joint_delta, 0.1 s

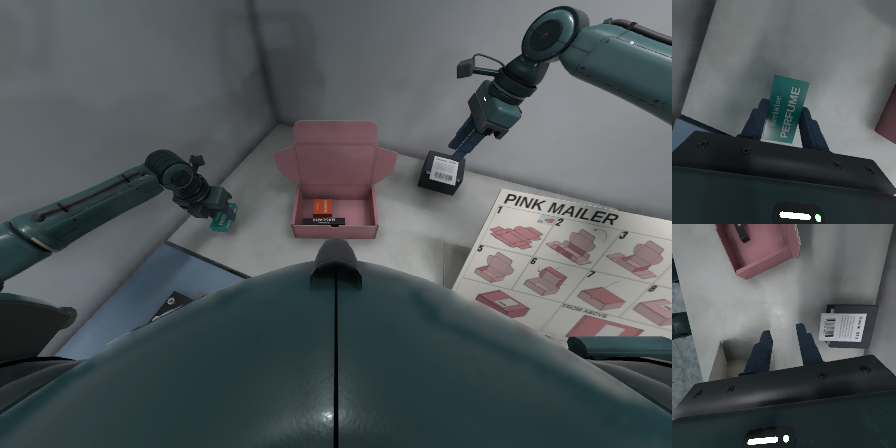R joints 90 53 -87 86 101 -85 -48, 517 -269 248, 2 25 -97, 99 -16 -2, 34. L joints 43 58 -58 100 60 -74 32, 471 316 63, 20 -2 -98, -9 -100 1, 42. Torso joints 453. Base. Head 0 56. Camera 100 0 569, 56 0 -83, 0 -100 0

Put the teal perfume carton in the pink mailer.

R500500500500500500499500 L509486500510493481520498
